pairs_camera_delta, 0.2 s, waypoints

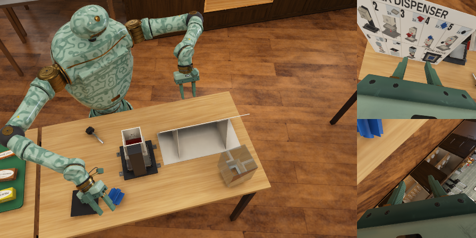R -291 365 1109, 51 82 26, 83 -39 -40, 60. L 47 -114 1315, 11 86 49, -97 20 -13, 45. Base. Camera 2109, 1 -55 -84

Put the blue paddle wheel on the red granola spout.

R: position x=-7 y=+5 z=+27 rotation rx=+12.3 ry=-1.2 rz=+10.5 | L: position x=+0 y=+0 z=+0 rotation rx=-0.1 ry=-0.1 rz=-0.1 | base forward=+0 left=+0 turn_left=+0.0
